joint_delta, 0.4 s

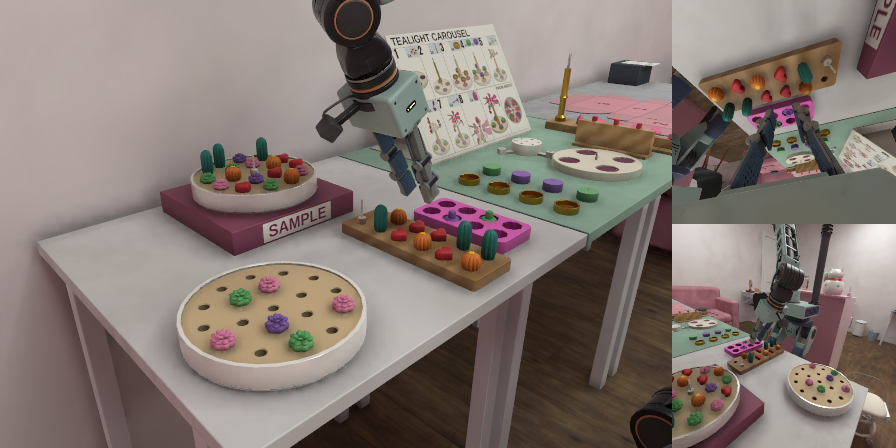R joints -22 47 19 91 -40 70 -30, 479 175 103, -1 -49 -87, 100 0 -1, 31. Torso joints 333. Camera 3 754 377, 68 -60 -41, -67 -74 -2

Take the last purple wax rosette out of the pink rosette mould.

R428596412472419604551500
